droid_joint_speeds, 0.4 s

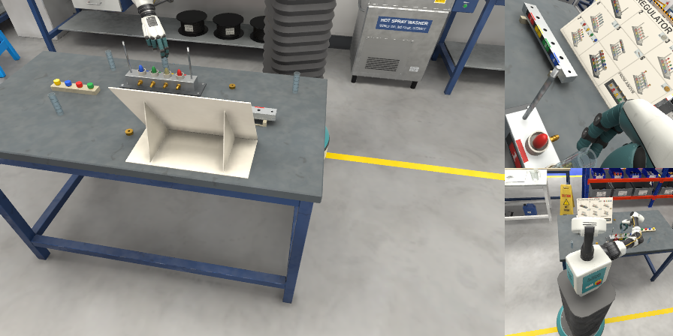R joints 21 67 52 91 -69 -54, 397 -680 1006, 4 4 -100, 96 26 5, 18, tips 15 31 124, 24 64 125, 6 64 125, -10 43 56, -22 42 51. Torso joints 448. Base. Camera 1728 -549 1663, -69 12 -71, 17 99 1

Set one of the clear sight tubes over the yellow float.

[0.04, -0.04, -0.06, -0.04, 0.00, -0.04, 0.96, 0.000, 0.000, 0.000, 0.000, 0.000, 0.000, 0.000, 0.000, 0.000, 0.000, 0.000, 0.000, 0.000, 0.000, 0.000, 0.000, 0.000, 0.000, 0.000]
